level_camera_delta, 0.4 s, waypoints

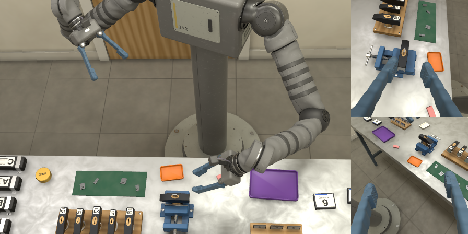R -334 1287 1036, 53 60 -60, -69 -10 -71, 124. L -45 1424 658, -72 69 4, 5 0 100, 44. Camera 1616, -7 84 53, 100 8 0

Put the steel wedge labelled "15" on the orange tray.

R500500500500500500500 L460538486499500497500
